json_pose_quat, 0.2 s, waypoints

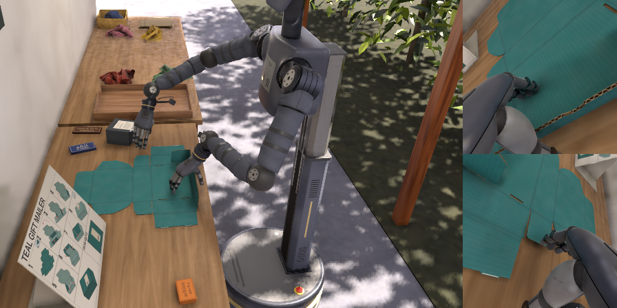R 576 -263 53, 11 -11 -99, 27 96 -8, 96, tips 15 -12 123, 21 106 124, 4 107 125, -12 107 122, -28 104 102. L 422 68 23, -11 5 -99, -99 -3 11, 96, tips 15 8 123, 22 -106 124, 4 -106 125, -13 -107 122, -28 -104 102. Base. Camera 565 1479 1062, -18 -83 -53, -98 19 5
{"right": {"position": [0.576, -0.263, 0.053], "rotation": [0.063, 0.131, 0.988, -0.047], "gripper": 0.096, "thumb": [0.015, -0.012, 0.123], "index": [0.021, 0.106, 0.124], "middle": [0.004, 0.107, 0.125], "ring": [-0.012, 0.107, 0.122], "little": [-0.028, 0.104, 0.102]}, "left": {"position": [0.422, 0.068, 0.023], "rotation": [0.021, 0.717, -0.695, -0.057], "gripper": 0.096, "thumb": [0.015, 0.008, 0.123], "index": [0.022, -0.106, 0.124], "middle": [0.004, -0.106, 0.125], "ring": [-0.013, -0.107, 0.122], "little": [-0.028, -0.104, 0.102]}, "base": [0.000, 0.000, 0.000]}

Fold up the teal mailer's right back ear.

{"right": {"position": [0.578, -0.264, 0.035], "rotation": [0.059, 0.133, 0.988, -0.060], "index": [0.022, 0.107, 0.123], "ring": [-0.013, 0.107, 0.122]}, "left": {"position": [0.417, 0.069, 0.008], "rotation": [0.045, 0.713, -0.695, -0.082], "thumb": [0.016, 0.008, 0.124], "index": [0.021, -0.106, 0.124], "middle": [0.006, -0.104, 0.127]}}
